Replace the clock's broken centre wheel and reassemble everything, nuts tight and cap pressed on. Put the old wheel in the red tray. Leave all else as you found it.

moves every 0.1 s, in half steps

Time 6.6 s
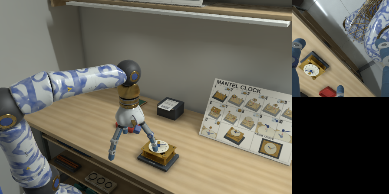C527 R488629419500600500402500522142t500418647i571541647m429541647e420571375

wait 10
Rt500506500i495497500m505497500
Rt500512500i490494500m510494500
Rt500511500i490494500m510494500
Rt500509499i491495499m509495499
Rt500506500i491495500m509495500
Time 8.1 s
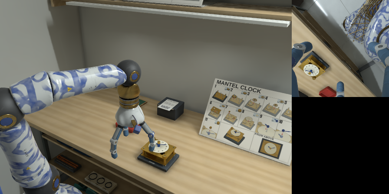C527 R488629419500600500402500522121t500431647i559534647m441534647e420571375

Rt500505500i490495500m510495500
Rt500506500i490494500m510494500
Rt500507500i490494500m510494500
Rt500508500i490494500m510494500
Rt500508500i490494499m510494499
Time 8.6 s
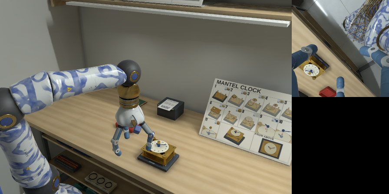C527 R488629419500600500402500522088t500443647i543525647m457525647e420571375

Rt500508500i490494495m510494495
Rt500508500i490494490m510494490
Rt500508500i489494487m511494487
Rt500511496i490494491m510494491
Rt500512491i490495495m510494495
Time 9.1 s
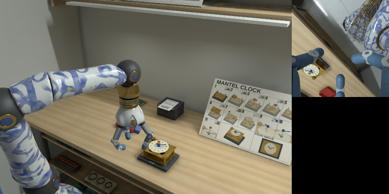C527 R488629419500600500402500522053t500458645i526515633m474515633e420571375

Rt500512489i491495499m509495499
Rt500512490i495497499m505497499
Rt500510494i496498500m504498500
Rt500507497
Rt500505499
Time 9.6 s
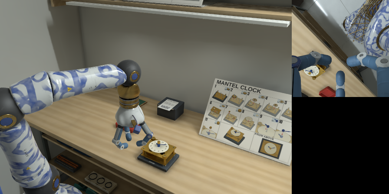C527 R488629419500600500402500522030t500474633i519511633m482511633e420571375

Rt500505500
Rt500505500
Rt500504499i497498498m503498498
Rt500501500i500499500m500500499
Rm499500500
hold
Ri501501500
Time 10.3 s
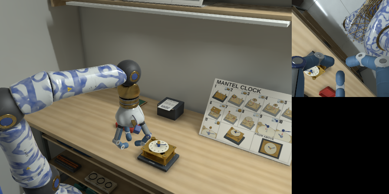C527 R488629419500600500402500522026t500479633i518510633m482510632e420571375

R500496500
R500486500e500488500
R500474500e500472500
R500464500e500460500
R500454500e500458500
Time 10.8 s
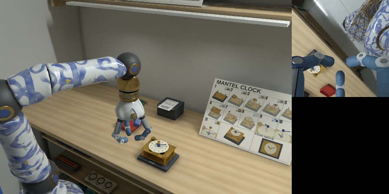C527 R488622419500600500402500522026t500479633i518511632m482510632e420566375

R500448500e501458501
R500452500e500458500
R500454500e500458500
R500458500e500458500
R500460500e500458500
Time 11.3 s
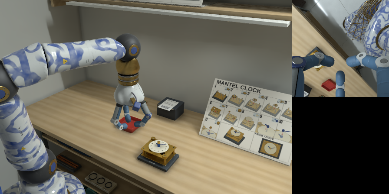C527 R488609419500600500402500522026t500479633i518511632m482510632e420555375

R500460500e500458500
R500458500e500458500
R500460500e500458500
R500458500e500458500
R500454500e501458501
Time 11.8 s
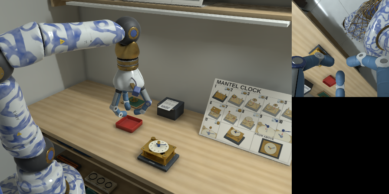C527 R488599419500600500402500522026t500479633i518511632m482510632e420543375

R500458500e500460500
R501462501e500460500
R501466501e500460500
R500472500e500460500
R500484500e499474499
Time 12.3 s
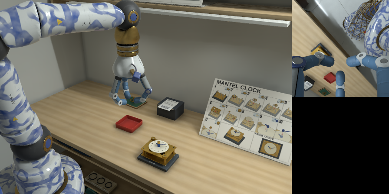C527 R488589419500600500402500522026t500479633i518511632m482510632e420532375

hold
hold
hold
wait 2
B502501498
B508506492
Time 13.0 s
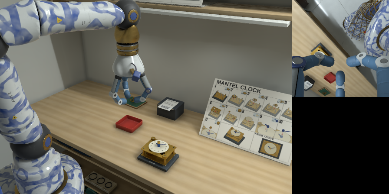C527 R489589419500600500402500522026t500479633i518511632m482510632e420531376

B516512485
B525518477
B533522469
B539526463
B543530459
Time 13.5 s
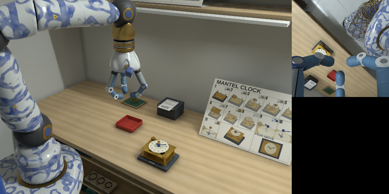C527 R485589429500600500405500531026t500479633i518511632m482510632e413531392

B548533455
B549533455
B550533454
R500500500 B547532456
B543529460
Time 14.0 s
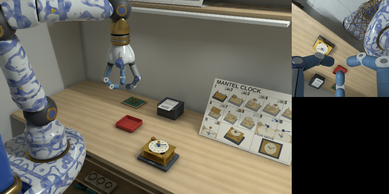C527 R481589446500600500412500547026t500479633i518511632m482510632e403531421

B537525465
B531522470
B523516478
B515510486
hold
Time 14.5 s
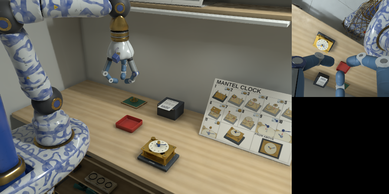C527 R480588456500600500416500555026t500479633i518511632m482510632e401531439

hold
hold
hold
hold
hold
